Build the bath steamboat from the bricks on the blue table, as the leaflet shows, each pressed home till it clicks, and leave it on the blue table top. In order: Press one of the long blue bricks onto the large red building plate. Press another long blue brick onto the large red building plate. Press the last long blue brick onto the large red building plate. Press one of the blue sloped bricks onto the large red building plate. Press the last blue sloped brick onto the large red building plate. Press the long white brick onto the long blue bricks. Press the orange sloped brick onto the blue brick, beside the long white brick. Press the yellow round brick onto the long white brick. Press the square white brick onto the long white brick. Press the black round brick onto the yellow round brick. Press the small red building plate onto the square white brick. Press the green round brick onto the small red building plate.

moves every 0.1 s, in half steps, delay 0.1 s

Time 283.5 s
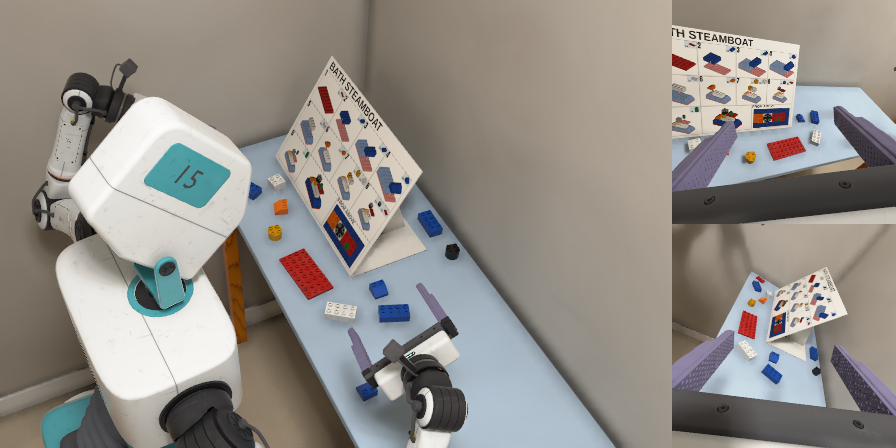C548 R529788460477537590582458538128e521826365 L448780555591542497516460410128e363822547

hold
R500496500 L500496500
R500486500e500486500 L500486500e500486500
R500474500e498472500 L500474500e500474498
R500462500e500462500 L500462500e500462500
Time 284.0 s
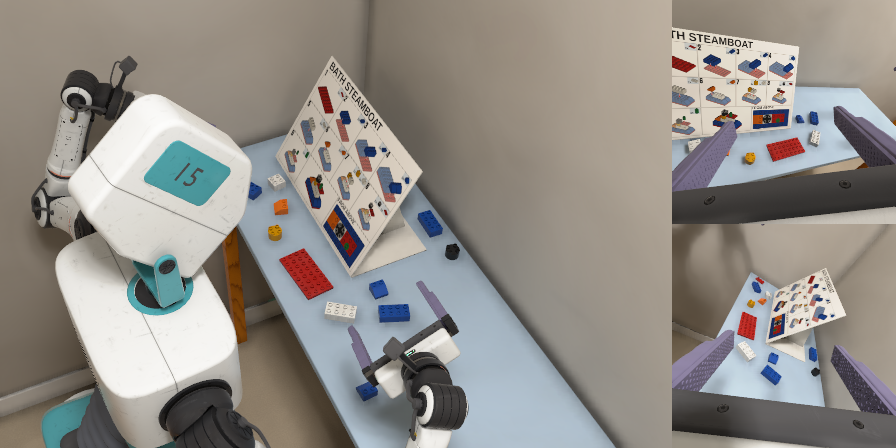C548 R529786460477537590582458538128e521825366 L448777555591542497516460410128e363820548

R500454500e504456501 L500454500e501454506
R500450500e506454501 L500450500e500452508
R500456500e504458501 L500456500e499456504
R500464500e498464500 L500464500e500464498
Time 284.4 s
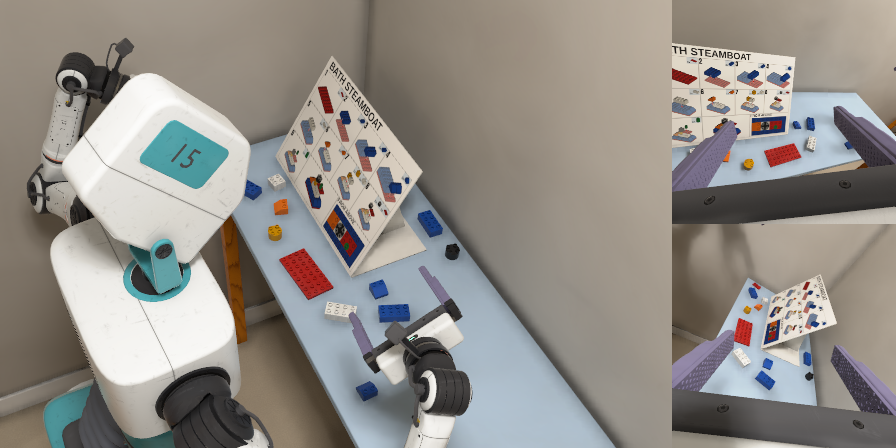C548 R529775460477537590582457538128e522815366 L448767555591542497516460410128e363811549

R500464500e498464498 L500464500e501464496
R500462500e498462498 L500462500e500462498
R500460500e500460500 L500462500e500462500
R500462500e500462500 L500462500e500462500
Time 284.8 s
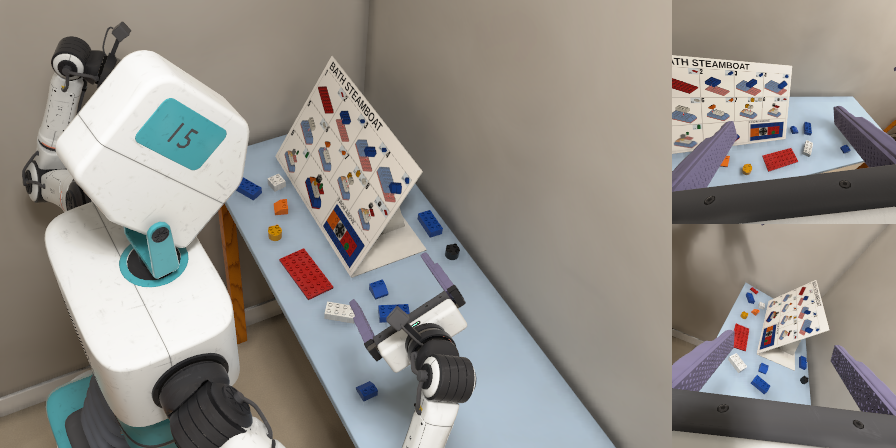C548 R529767460477537590582457538128e522806366 L448759555591542497516460410128e362802549

R500464500e498462500 L500462500e500464500
R500460500e500460500 L500460500e500460500
R500458500e500460500 L500460500e500460500
R500462500e498462500 L500462500e500462498
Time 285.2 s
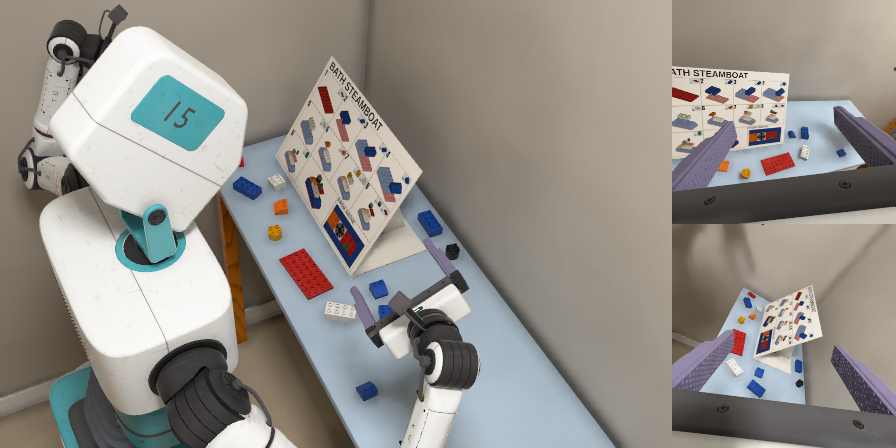C548 R529758460477537590582457538128e522798366 L448750555591542497516460410128e363793549

R500468500e496466499 L500466500e501466494
R500476500e491472498 L500476500e500476490
R500488500 L500490500
hold
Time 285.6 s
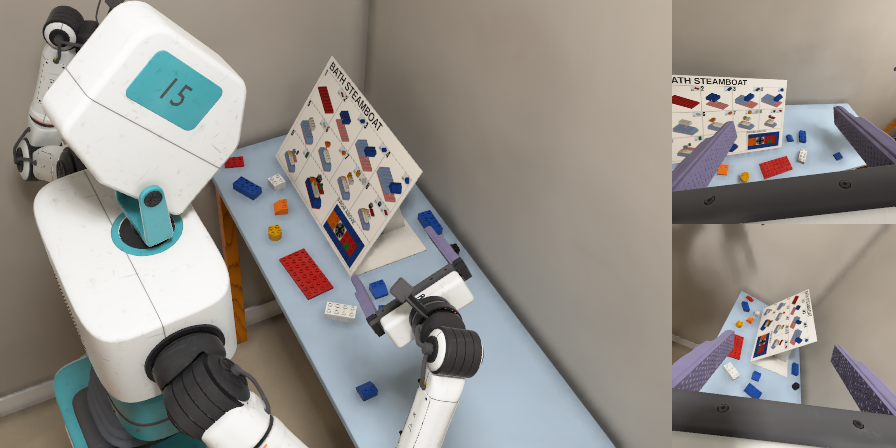C548 R529752460477537590582458538128e521790366 L448743555591542497516460410128e363786548

hold
hold
hold
hold
B504500507
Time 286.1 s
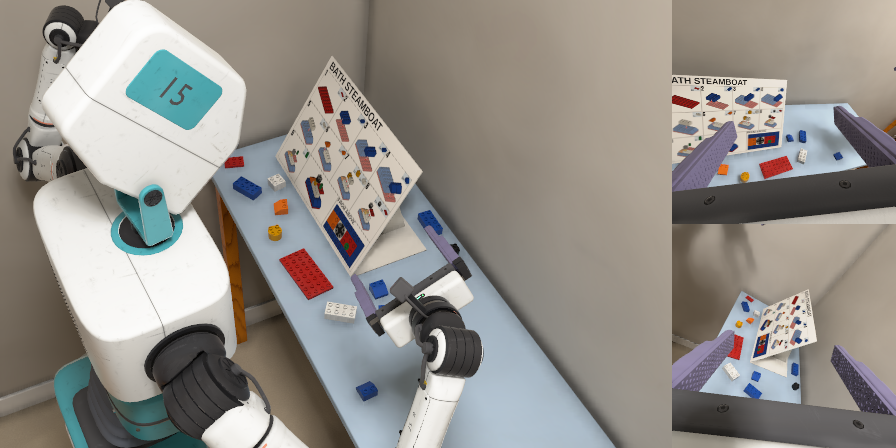C548 R529752460477537590582458538128e521790366 L448744555591542497516460410128e363786547

B511500523
L500500502 B519501540
R501502506 B525501553
B529501560
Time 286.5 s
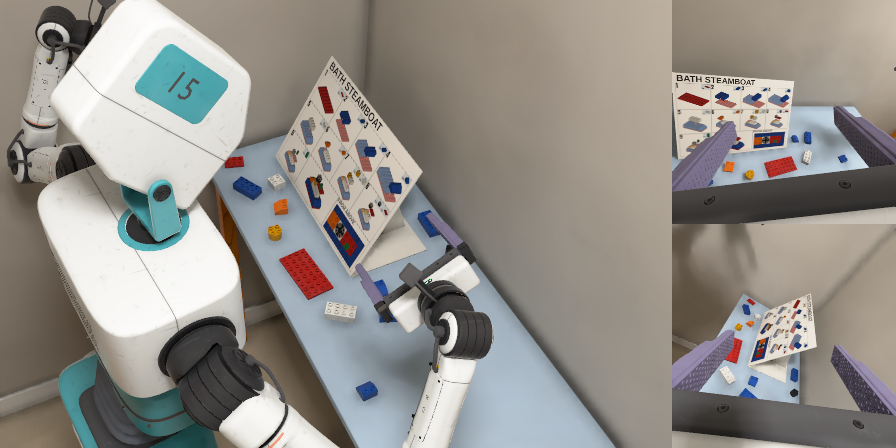C548 R531751469472537589579457543128e529789374 L443743558591542503522460411128e359785546

B529502560
L500500500 B527502555
B521501544
R500498498 B513500528
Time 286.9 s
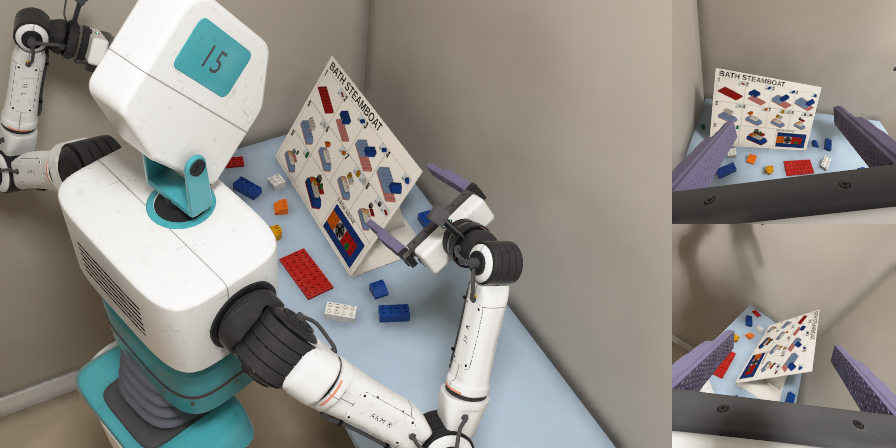C548 R534752496456537582570458557128e550790402 L432744568588542520538460417128e351786539

hold
R501498494 L502498498
hold
R500500500
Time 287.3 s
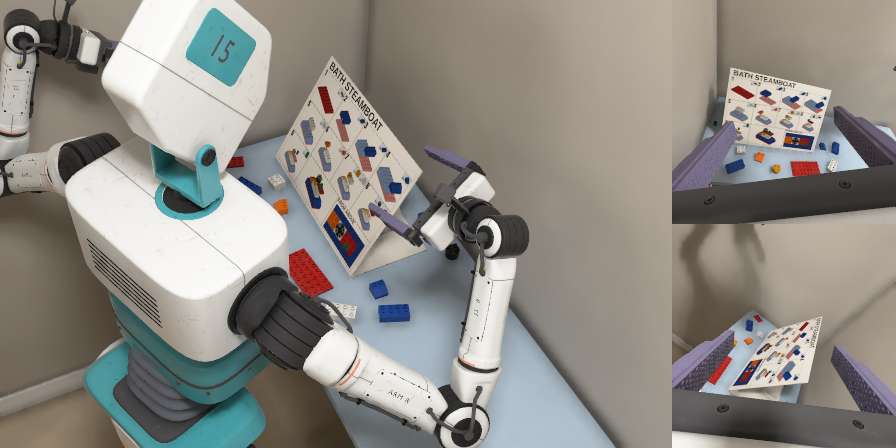C548 R534752504452537579567458561128e554789410 L428743570587542524542460419128e349785537

hold
hold
hold
R502530500496506499460
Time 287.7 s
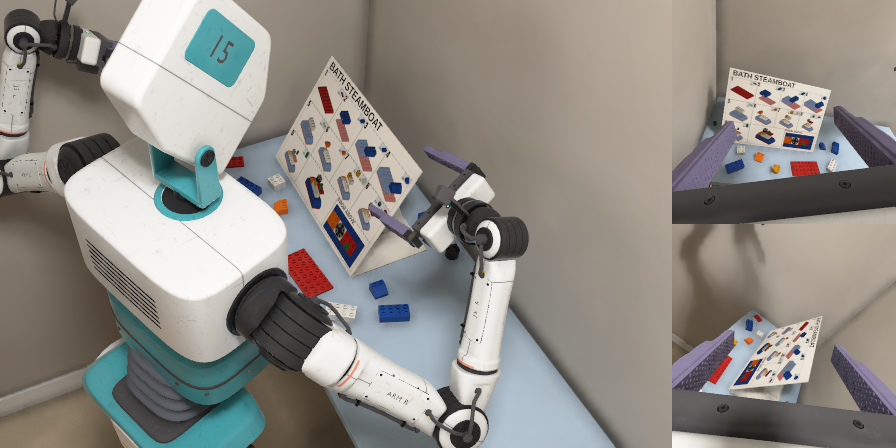C548 R534752503452537580567458560128e554789410 L429743569587542524542460419128e349785537

R504564497489514496460
R505590493483522495460
R506608491479526496500
R508618490477528498500e451532446
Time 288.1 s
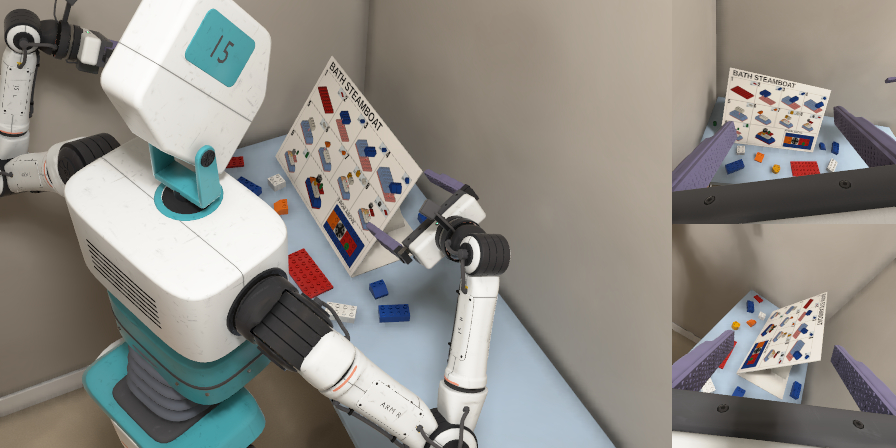C548 R535767502463546581574461555123e550793402 L429743569587542524542460419128e349785537

R509618492476530501474e451530454
R508618490474530503500e454524460
R508618490474530505500
R506618491475532509500
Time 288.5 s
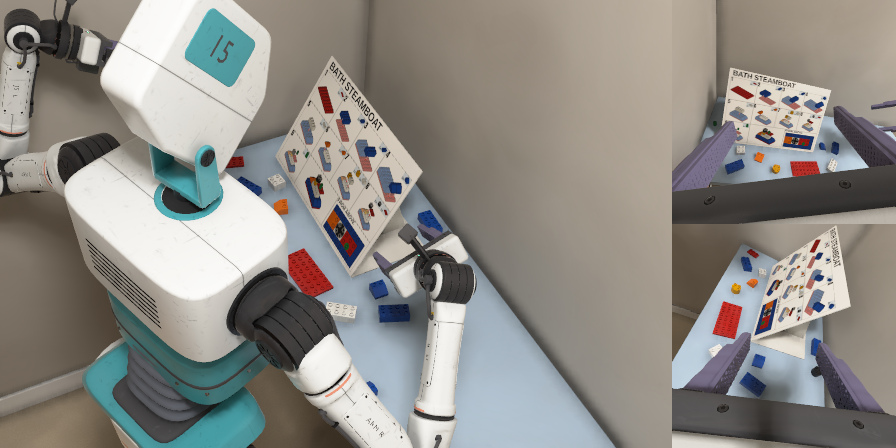C548 R537794500481560578586472543086e538800391 L429743569587542524542460419128e349785537

R506618491478532512500
R508618490478532514500e449528487
R508616490479532516500e449528498
R507612495483530518500e451526501
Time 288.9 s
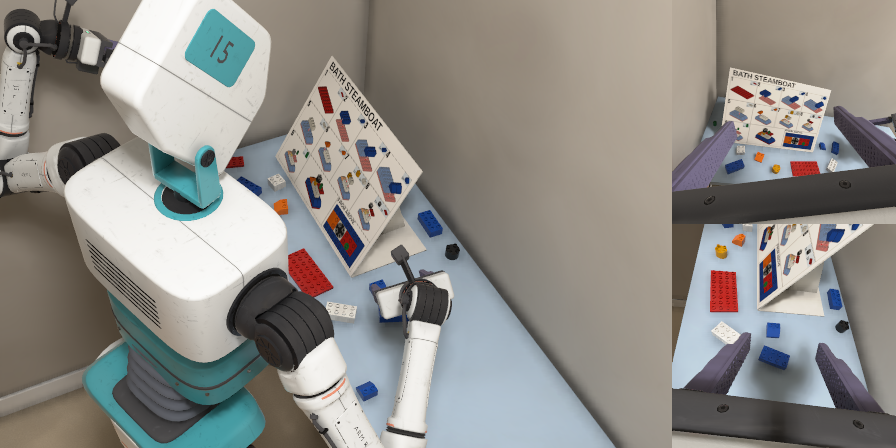C548 R539820498492571570596487524086e527805386 L429743569587542524542460419128e349785538

R506604501487526517500e456524506
R503580507490518512500e468520514
R501552514495510507500
R500524510
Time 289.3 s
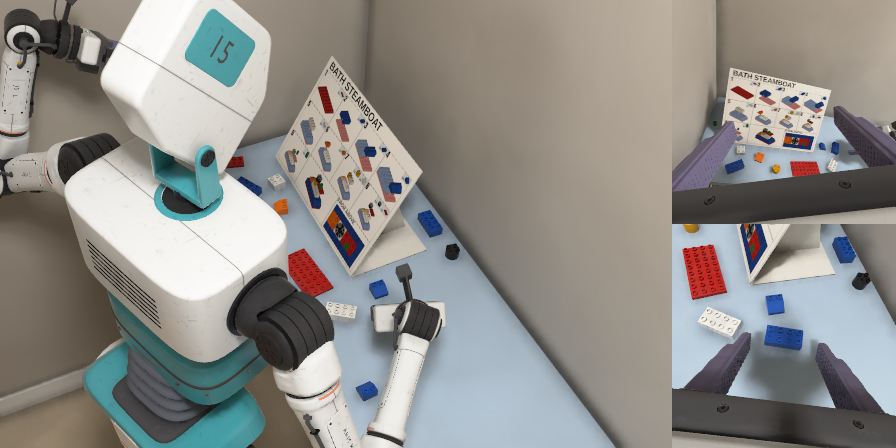C548 R540841499495576564600500508086e518811388 L429743569587542524542460419128e349785538

hold
R502500500
hold
R500502502
R501516514
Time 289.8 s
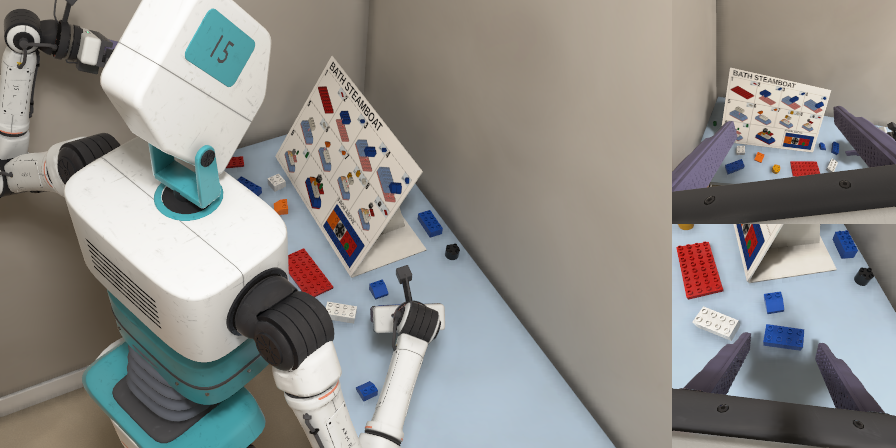C548 R540843500495576564600500507086e517811389 L429743569587542524542460419128e349785537

R499534529
R499542535
R498540533
R497532527
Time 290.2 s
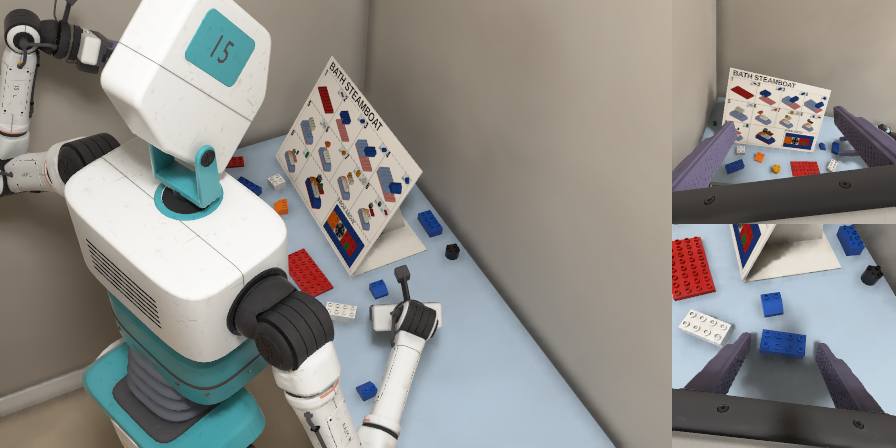C548 R540850506495577564600500507086e516813393 L429743569587542524542460419128e349785537

R497522519
R500512510
hold
hold
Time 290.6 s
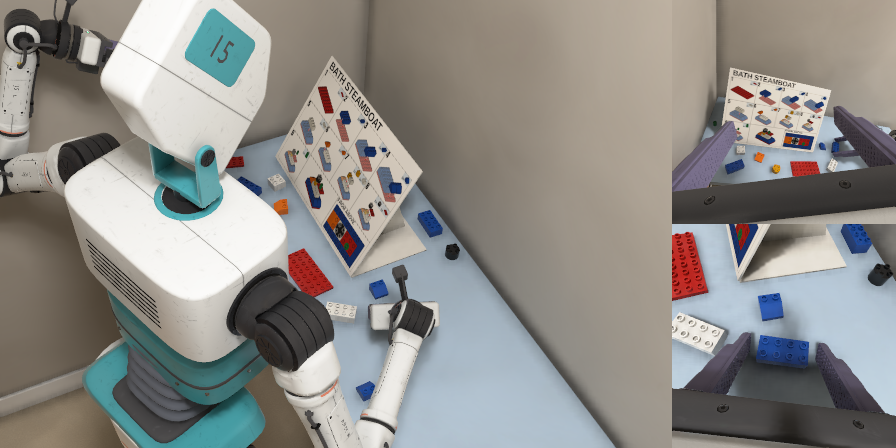C548 R539854510495576564600500507086e515815397 L429743569587542524542460419128e349785537

R500500500500500500460
R500500500500500500460
R500500500500500500460
hold
R500500500500500500460
R500500500500500500490
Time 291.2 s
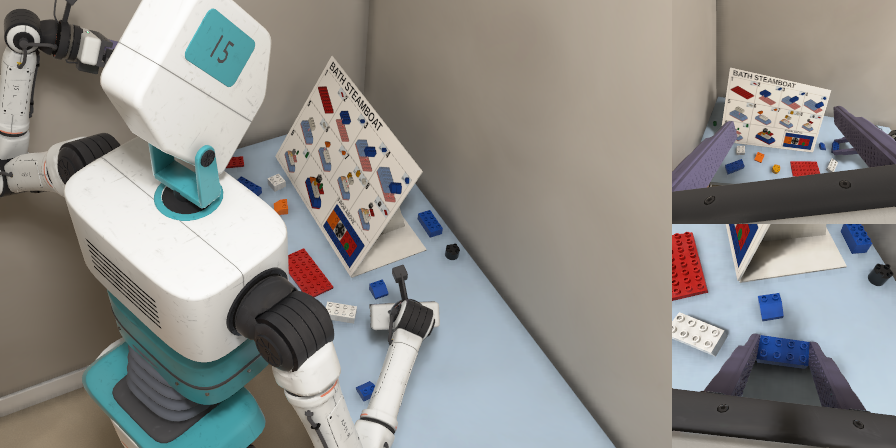C548 R539854510495576564600500507063e515815397 L429743569587542524542460419128e349785537

R500500500500500500490
R500500500500500500490
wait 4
R489478506500496500500
R472456515500492500500
R445450531500484500500
R419452544500476500500e506510554
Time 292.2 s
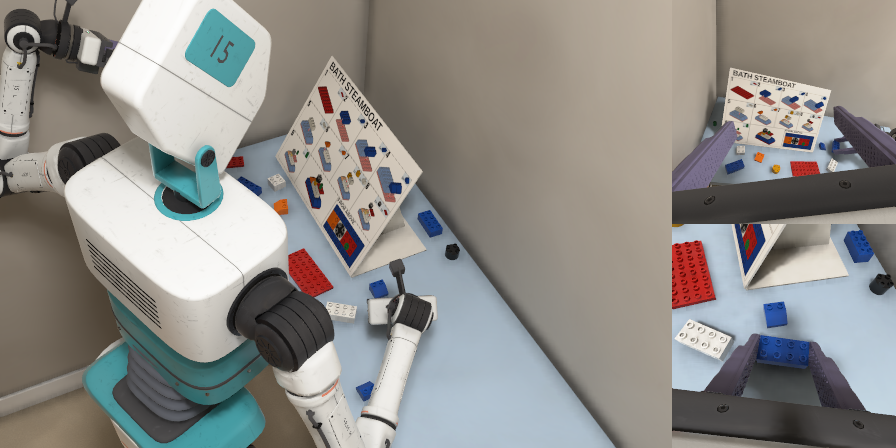C548 R536849511494576564599500510063e516815399 L429743569587542524542460419128e349785537

R406458553500472500500e502512565
R401466556500470500500e501508571
R399478556500470500500e497506572
R399488556500470502500e491504571
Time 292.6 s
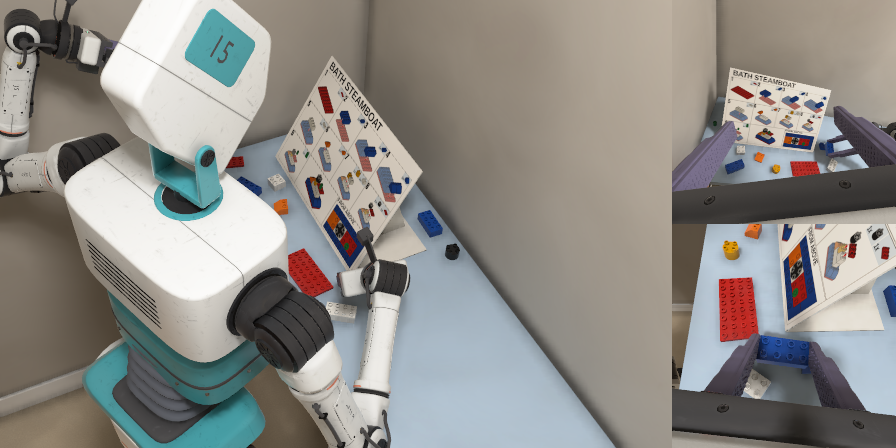C548 R517840522481577561595499530063e517817412 L429743569587542524542460419128e349785538

R403500555500472502500e487502568
R412510553500476502500e483500562
R437516545502484500500
R461518532502492500500
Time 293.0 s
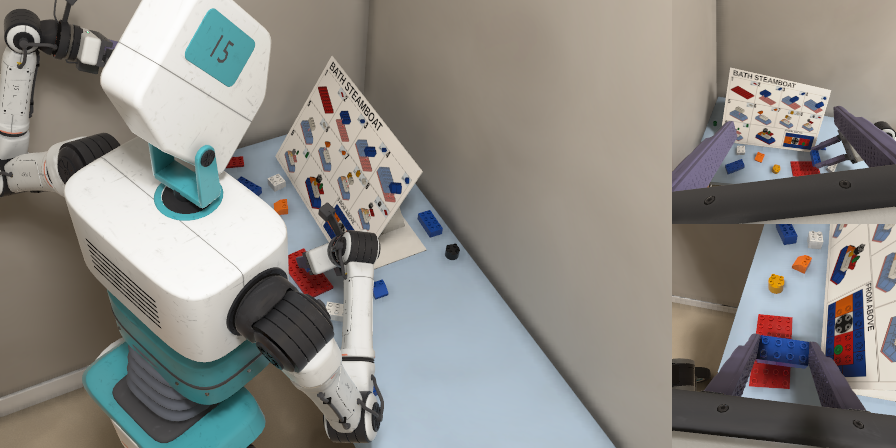C548 R495840535468577556587500549063e515818428 L429743569587542524542460419128e349785537

R483512516
R497504505
hold
R500500500
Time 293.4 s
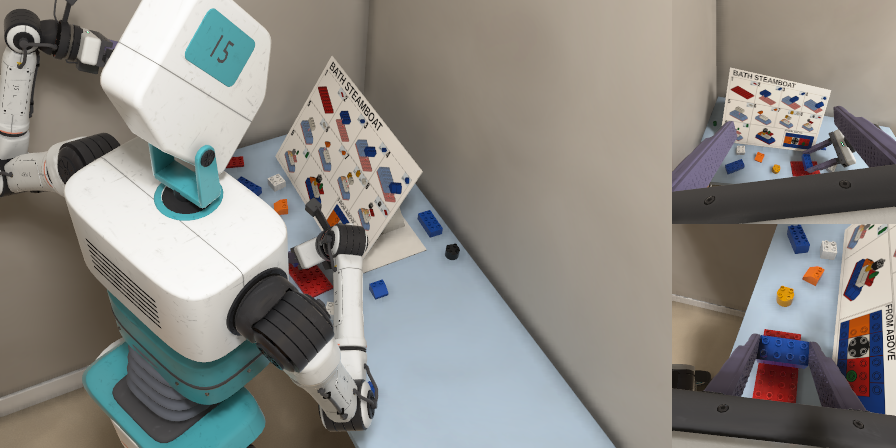C548 R490843539466576555585500553063e513817432 L429743569587542524542460419128e349785537

R498502502
R491510516
R481520528
R478524533
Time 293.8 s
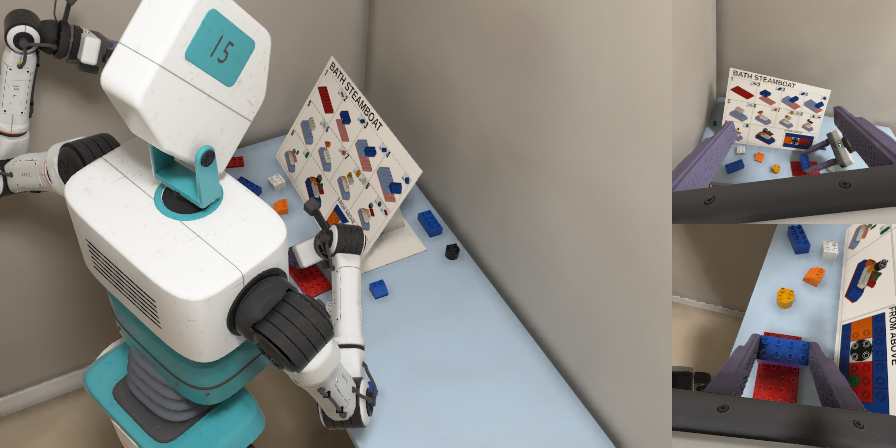C548 R489844542466576555585500553063e512817433 L429743569587542524542460419128e349785537

R481526528
R489526516
R497522505
R500516498
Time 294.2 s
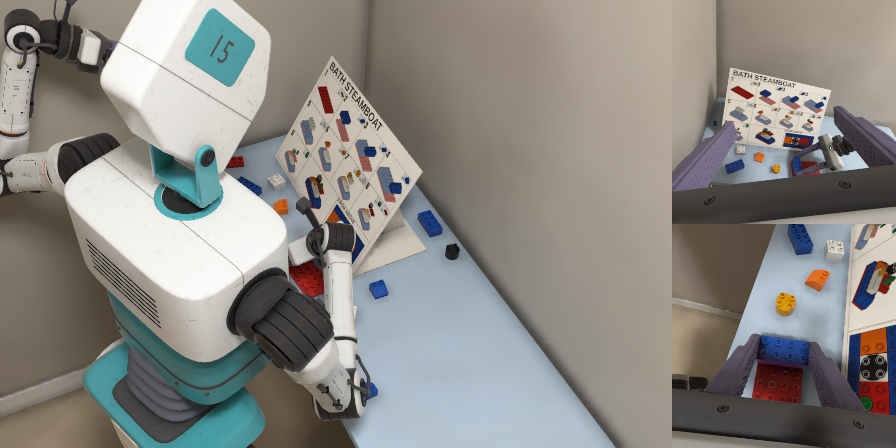C548 R485850547466576555585500553063e510817437 L429743569587542524542460419128e349785537

R502512498
R502514498498500500500e494502499
R501522496496500499500e492502502
R501530494493500497500
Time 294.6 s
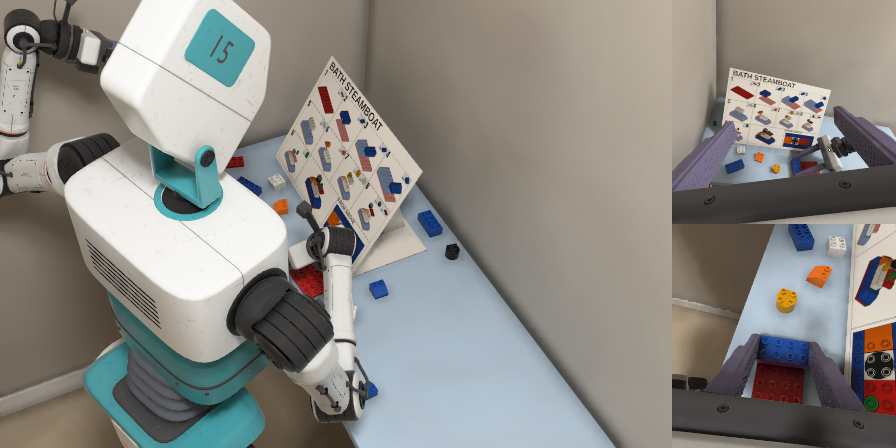C548 R485852546466576555585500552063e509818436 L429743569587542524542460419128e349785537

R502538491
R502536491
hold
R502534491491500498500
hold
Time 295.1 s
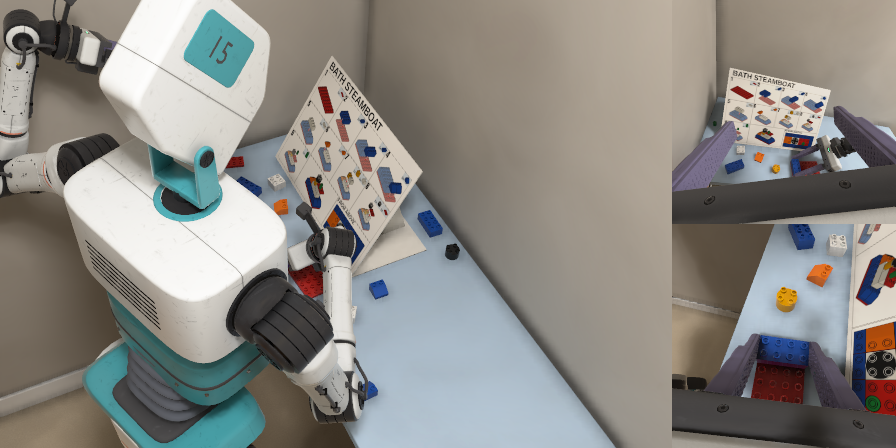C548 R485853546466576555585500552063e509818436 L428743569587542524542460419128e349785537

hold
R501520496496500499510
R502506500500500500506
R500504500
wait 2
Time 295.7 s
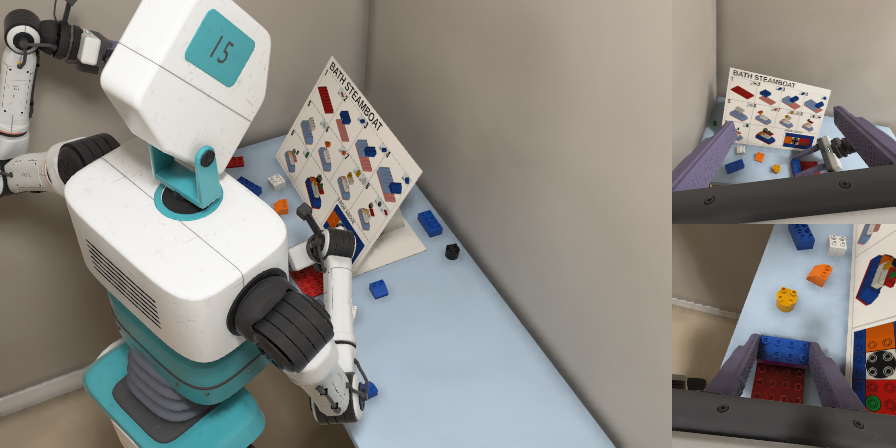C548 R485853546466576555585500552072e509818435 L429743569587542524542460419128e349785538

hold
R502498500
hold
hold
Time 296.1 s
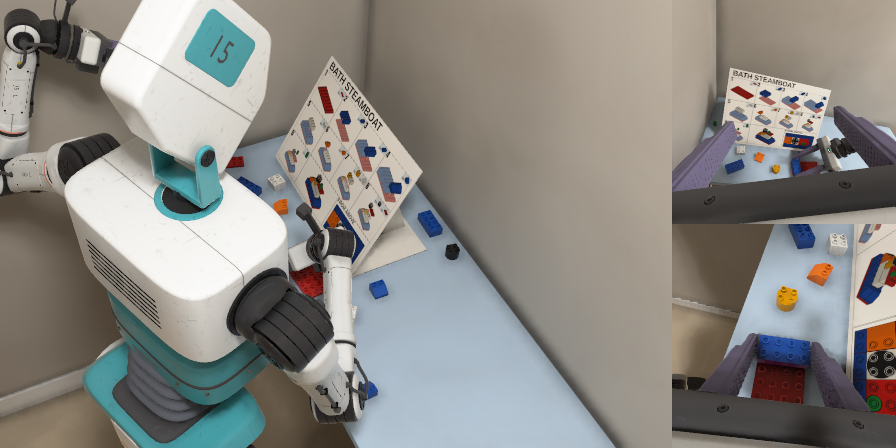C548 R485853546466576555585500553069e509818436 L429743569587542524542460419128e349785538

hold
R500474500 L505530505499496504460
R502446498 L511562514496492511460
R514430477e512498500 L518586529493490518460
R528426454e521498482 L524602542490488524500
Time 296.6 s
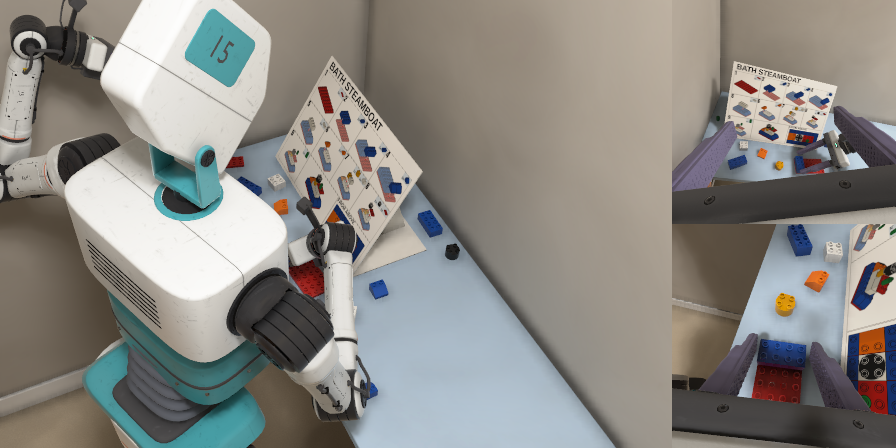C548 R486847546466576556585500552069e510817437 L430750571585546526546460420128e350788535

R539428438e530498468 L527608544491488526463
R545434428e536496463 L526610542495488527500
R543440427e535494461 L526612538497488527500
R540446433e532492465 L525612534499488525500
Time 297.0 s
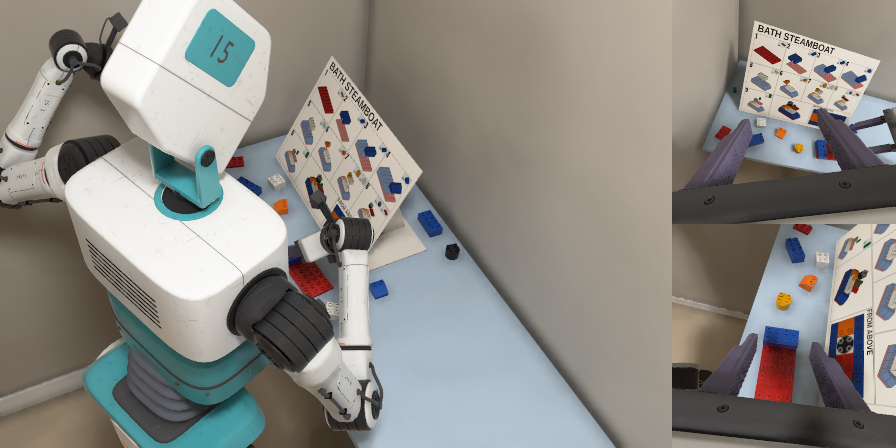C548 R494831533467576556585499552069e516817430 L436773580572563529559466427086e347787531

R531458447e526494477 L524614528501488524500
R521470463e519496484 L523616524502488522500
R511484482 L525614522504490522500
L524614520504490522500
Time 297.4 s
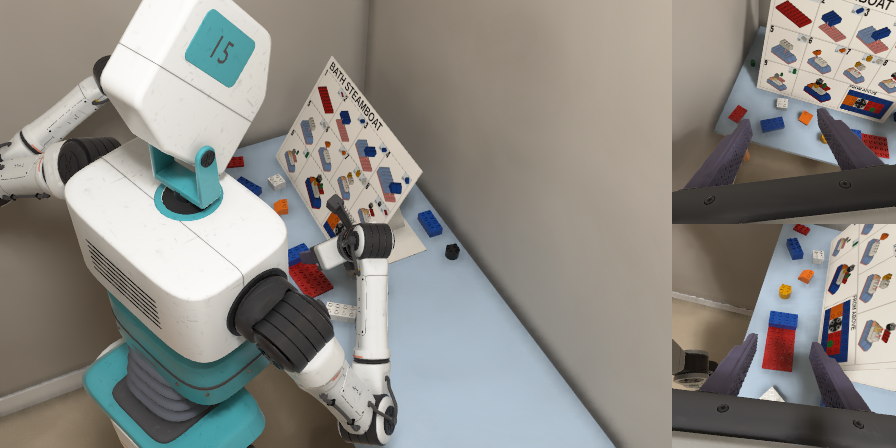C548 R501821521466576556585499552069e522816424 L441799587557575534571477433086e345784532

L524614518506490519500
L521614516506490519500
L521610516505492517500
L522600518507494515500
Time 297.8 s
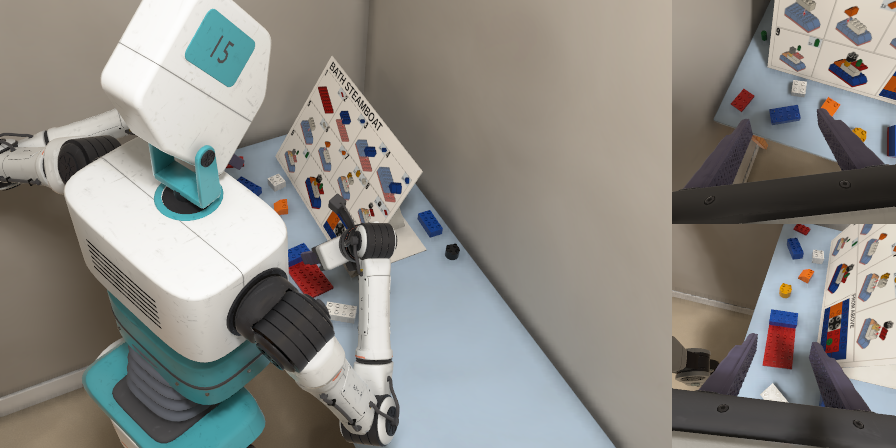C548 R501820521466576555585500552069e522815424 L447824590542581541578491438086e348781540

L522578518504496509500
L519552515503496506500
L510526508
L502508502500500500500
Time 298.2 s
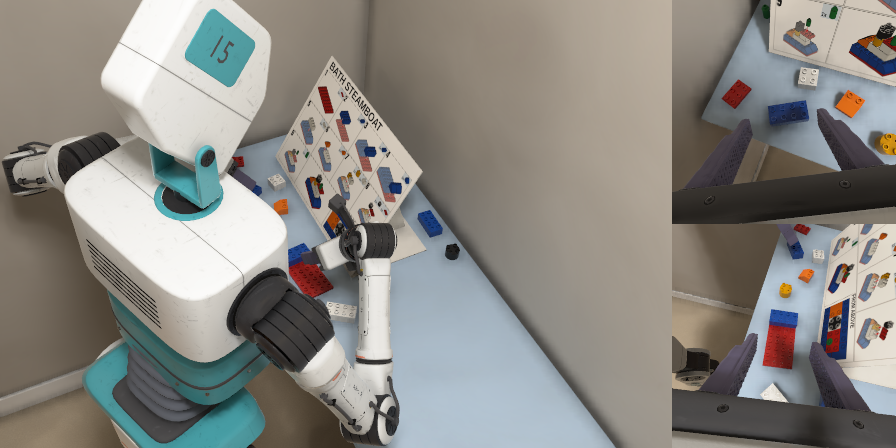C548 R501820521466576555585500552069e522815424 L452842594533583545580500440086e357790542

L500500500
hold
L500502502
L509518506
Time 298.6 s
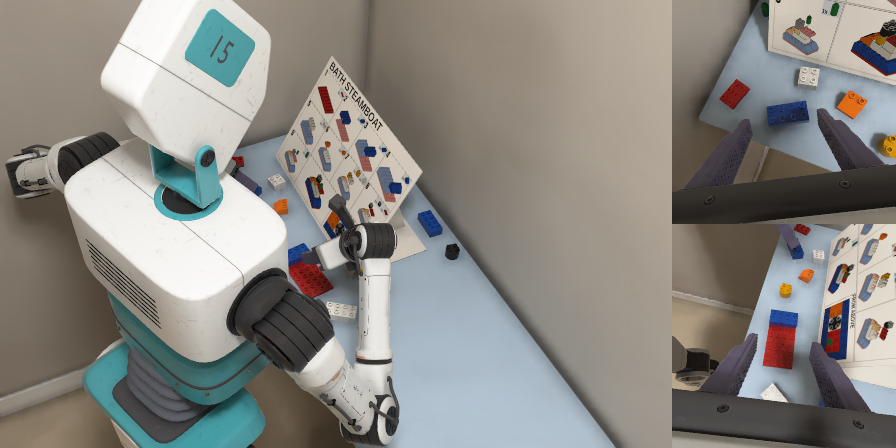C548 R501820521466576555585500552069e522815424 L452843594533583545580500440086e358791542

L520534510500498500500
L522540518
L518538521
L511532516
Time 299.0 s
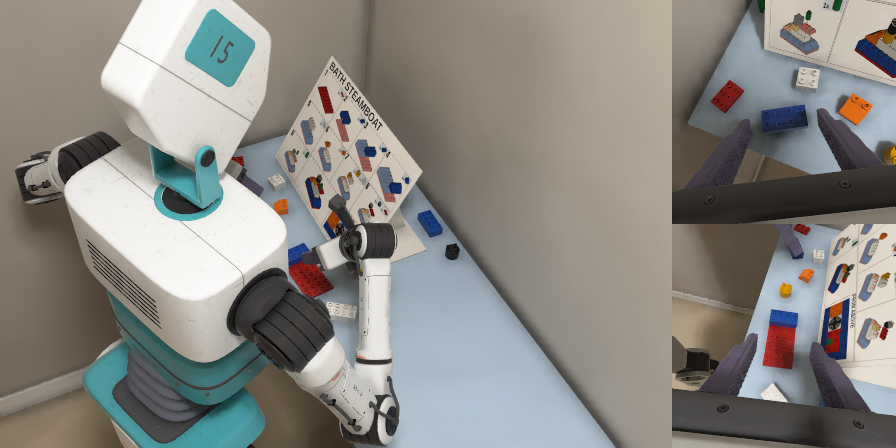C548 R501820521466576555585500552069e522815424 L455849597533583545581500441086e362795542

L508522511
L505510507
hold
hold
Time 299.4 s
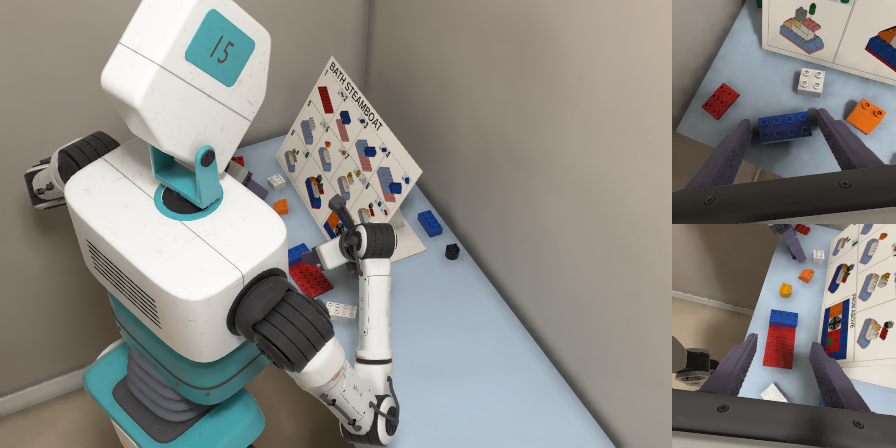C548 R501820521466576555585500552069e522815424 L458854599533583545581500441086e365798542

L498500498500500500460
L498500500500500500460
L500500500500500500460
hold
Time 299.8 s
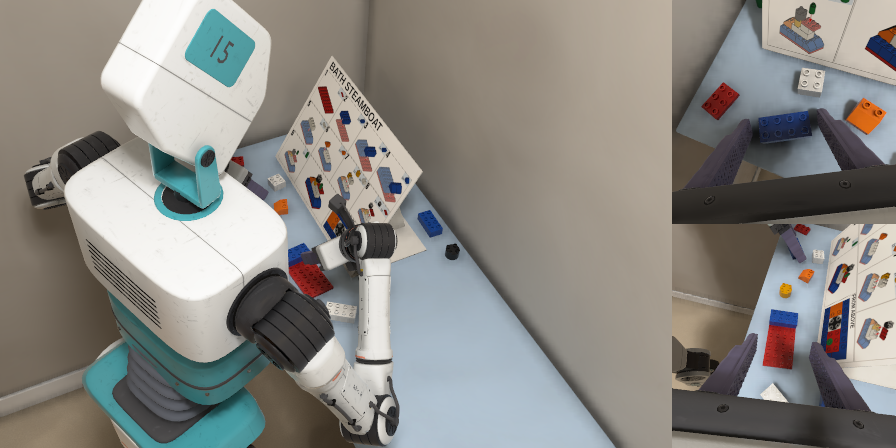C548 R501820521466576555585500552069e522815424 L457854599533583545581500441086e365798541

L500500500500500500460
L500500500500500500490
L500500500500500500490
L500500500500500500490
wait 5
L505484493500508500500
L509470484500518500500
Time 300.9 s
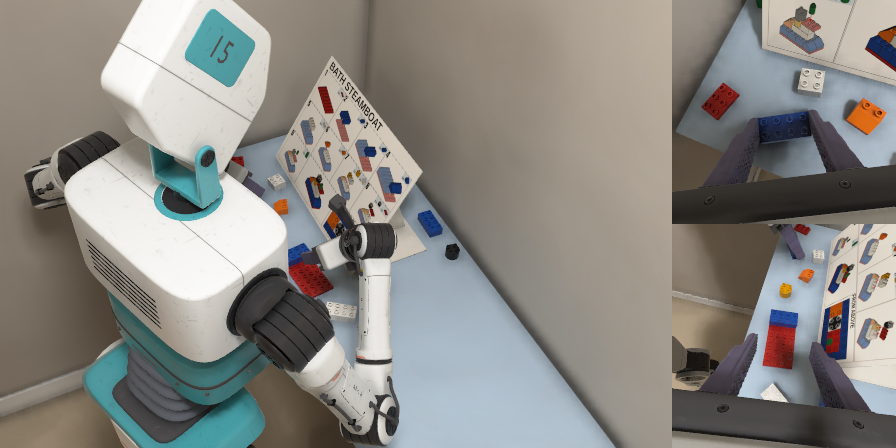C548 R501820521466576555585500552069e522815424 L457854599533583545581500441063e365798541

L515472471500532500500
L522482457500546500500
L525488452498552500500
L527490452498552498500
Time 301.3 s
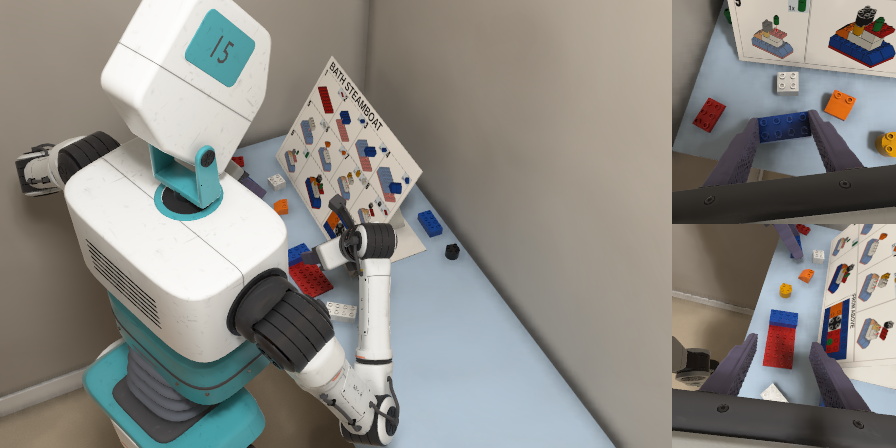C548 R501820521466576555585500552069e522815424 L461849593542583537565501424063e360791545

L527490452500552498500
L525490450500554500500
L525490450498554500500
L525490452498552500500
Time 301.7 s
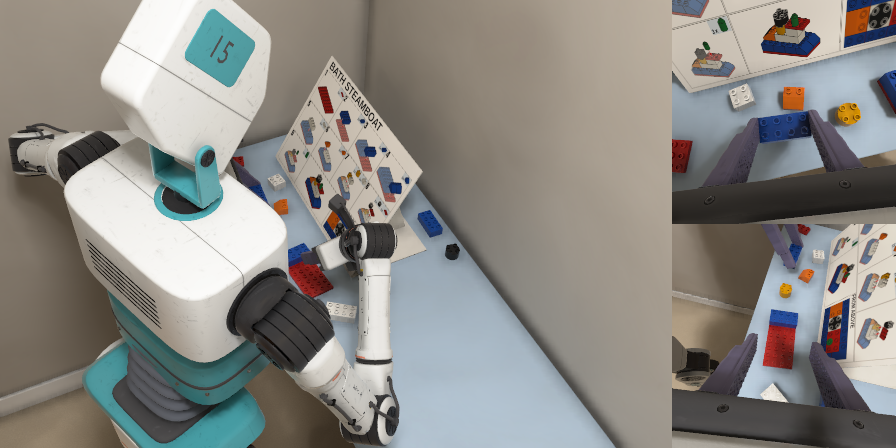C548 R501820521466576555585500552069e522815424 L466847583553583520534501406063e358783551

L525490452500552500500
L525490450500554500500
L527490450498554500500
L525490450498554500500
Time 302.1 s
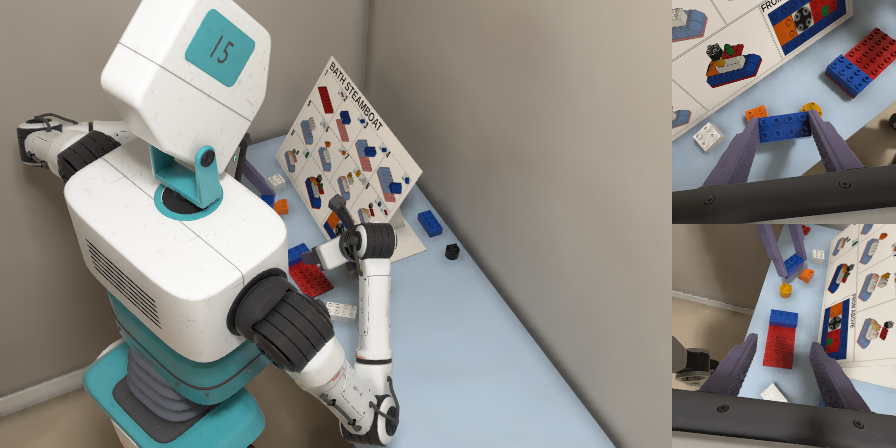C548 R501820521466576555585500552069e522815424 L472844571555583494489501401063e362781555

L525490450500554500500
L525490452500552498500
L527490452500552500500
L527492450500552500500
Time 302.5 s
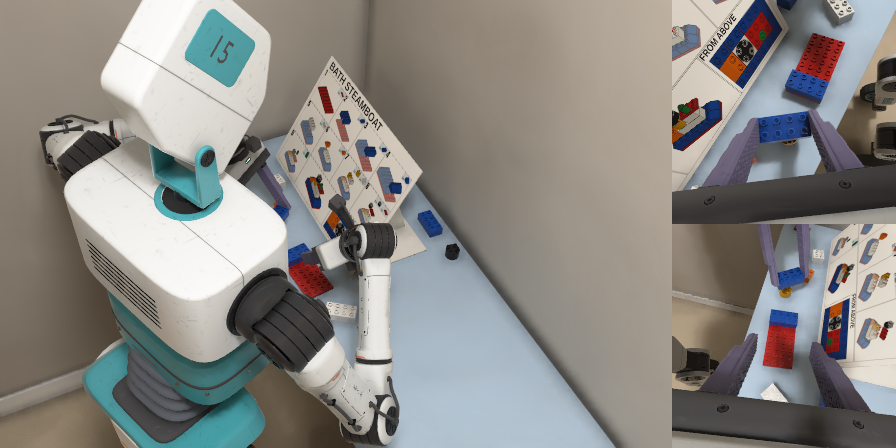C548 R501820521466576555585500552069e522815424 L478842560548583472450500413063e373786559

L527494450500550500500
L527498450500546500500
L526508454500536500500
L521514463500522500500
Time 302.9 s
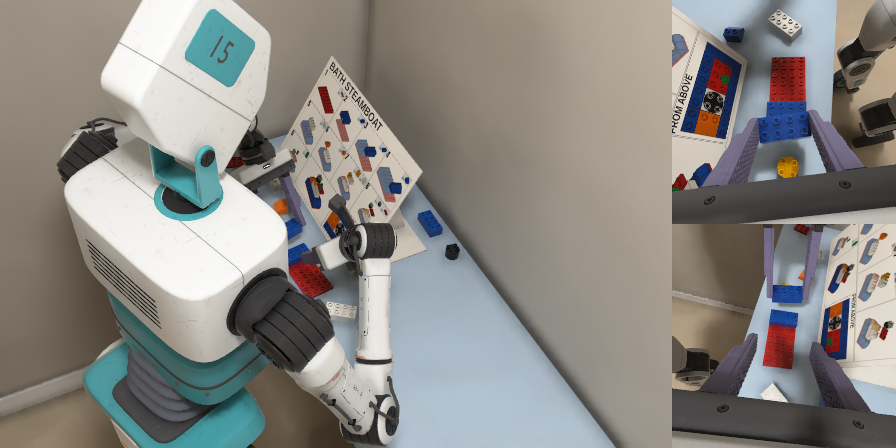C548 R501820521466576555585500552069e522815424 L484841549534583456421500439063e388790562

L510508480
L503502493500502500500
hold
hold
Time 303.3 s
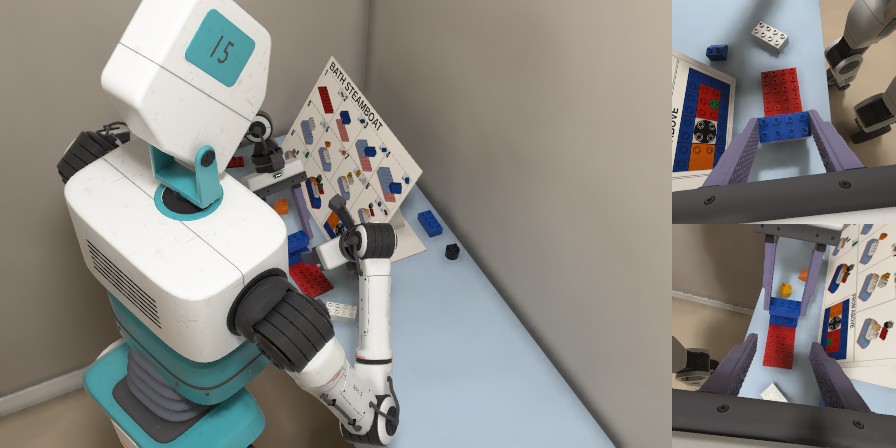C548 R501820521466576555585500552069e522815424 L487843544529583452415500447063e393792562

L511506486
L523512469
L525514463
L522518467
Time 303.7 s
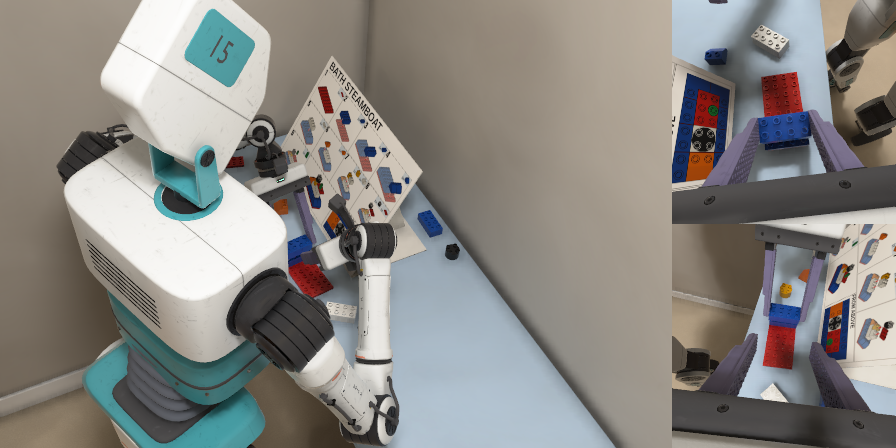C548 R501820521466576555585500552069e522815424 L489844540529583452415500448063e395793561

L513522481
L503524495
L498522500
L499518504
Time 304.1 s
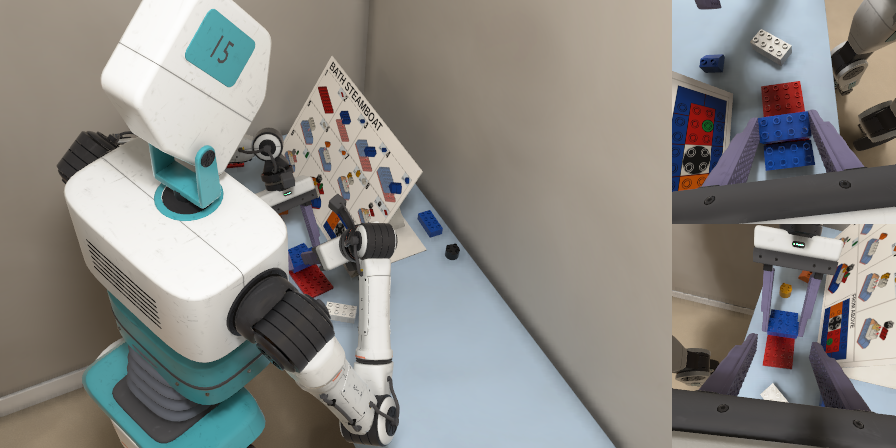C548 R501820521466576555585500552069e522815424 L492848536529583452415500447063e398796559

L499514504502502500500
L500512500
L498514500
L496518501500500502500
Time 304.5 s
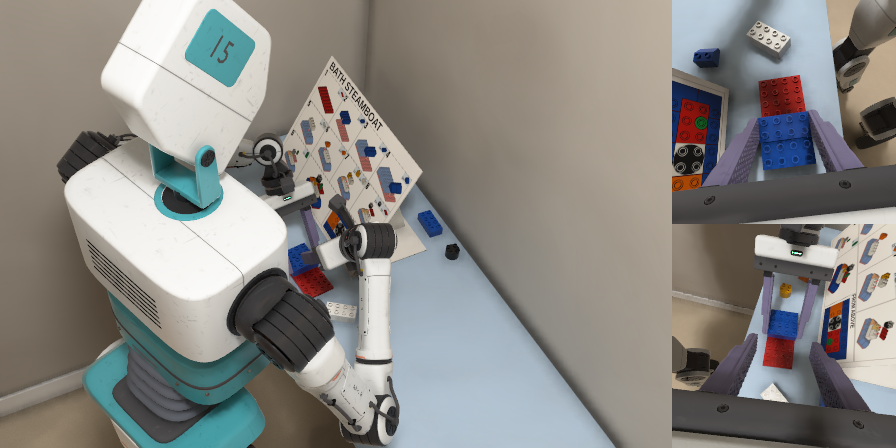C548 R501820521466576555585500552069e522815424 L492852536529583452414500448063e398797558

L494526499501500504500
L492532500501500506500
L492528500
L490528500
